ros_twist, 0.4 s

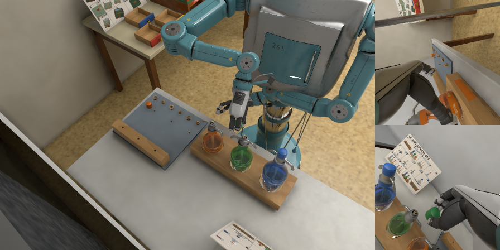R 420 -63 1073, 2 0 -100, 100 8 2, 24, tips 15 26 124, 24 65 126, 6 65 125. L 268 -156 852, 80 -15 -57, 19 98 0, 96, tips 16 19 119, 21 -113 121, 4 -113 122. Base. Camera 970 132 1896, -46 -35 -82, -50 86 -9

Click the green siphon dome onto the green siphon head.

right_twist: {linear: {x: -0.001, y: 0.065, z: -0.013}, angular: {x: 0.01, y: -0.01, z: 0.05}}
right_gripper: {position: 0.009}
right_thumb: {thumb_x: 0.000, thumb_y: 0.000, thumb_z: 0.000}
right_index: {index_x: 0.000, index_y: 0.000, index_z: 0.000}
right_middle: {middle_x: 0.000, middle_y: 0.000, middle_z: 0.000}
left_twist: {linear: {x: 0.000, y: 0.000, z: 0.000}, angular: {x: 0.00, y: 0.00, z: 0.00}}
left_gripper: {position: 0.096}
left_thumb: {thumb_x: 0.000, thumb_y: 0.000, thumb_z: 0.000}
left_index: {index_x: 0.000, index_y: 0.000, index_z: 0.000}
left_middle: {middle_x: 0.000, middle_y: 0.000, middle_z: 0.000}
cmd_vel: {linear: {x: 0.000, y: 0.000}, angular: {z: 0.000}}
